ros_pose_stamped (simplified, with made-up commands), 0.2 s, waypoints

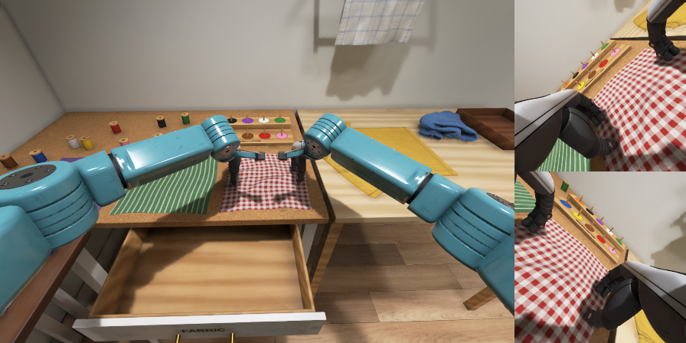R 712 -120 823, 1 0 -100, 100 4 1, 37, tips 15 21 124, 21 73 125, 4 73 125. L 704 67 823, 1 0 -100, -100 -4 -1, 37, tips 15 -21 124, 21 -73 125, 4 -73 125. Base. Head 0 40. Camera 201 0 1260, 76 0 -64, 0 -100 0
right_pose: {position: {x: 0.7117, y: -0.1196, z: 0.8227}, orientation: {x: 0.692, y: 0.722, z: 0.004, w: 0.005}}
right_gripper: {position: 0.0366}
right_thumb: {thumb_x: 0.0155, thumb_y: 0.0214, thumb_z: 0.1239}
right_index: {index_x: 0.0210, index_y: 0.0728, index_z: 0.1251}
right_middle: {middle_x: 0.0042, middle_y: 0.0732, middle_z: 0.1251}
left_pose: {position: {x: 0.7042, y: 0.0673, z: 0.8226}, orientation: {x: -0.722, y: 0.691, z: -0.003, w: 0.004}}
left_gripper: {position: 0.0369}
left_thumb: {thumb_x: 0.0151, thumb_y: -0.0209, thumb_z: 0.1242}
left_index: {index_x: 0.0211, index_y: -0.0726, index_z: 0.1251}
left_middle: {middle_x: 0.0042, middle_y: -0.0732, middle_z: 0.1252}
base: {forward: 0.0000, left: 0.0000, turn_left: 0.000}
head: {pan: 0.000, tilt: 0.700}

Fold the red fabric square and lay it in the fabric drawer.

right_pose: {position: {x: 0.7107, y: -0.1196, z: 0.8167}, orientation: {x: 0.692, y: 0.722, z: 0.005, w: 0.006}}
right_gripper: {position: 0.0364}
right_thumb: {thumb_x: 0.0156, thumb_y: 0.0212, thumb_z: 0.1239}
right_index: {index_x: 0.0210, index_y: 0.0734, index_z: 0.1251}
right_middle: {middle_x: 0.0042, middle_y: 0.0733, middle_z: 0.1250}
left_pose: {position: {x: 0.7043, y: 0.0673, z: 0.8156}, orientation: {x: -0.721, y: 0.693, z: -0.005, w: 0.005}}
left_gripper: {position: 0.0368}
left_thumb: {thumb_x: 0.0150, thumb_y: -0.0209, thumb_z: 0.1242}
left_index: {index_x: 0.0209, index_y: -0.0723, index_z: 0.1251}
left_middle: {middle_x: 0.0042, middle_y: -0.0733, middle_z: 0.1251}
base: {forward: -0.0001, left: -0.0001, turn_left: 0.000}
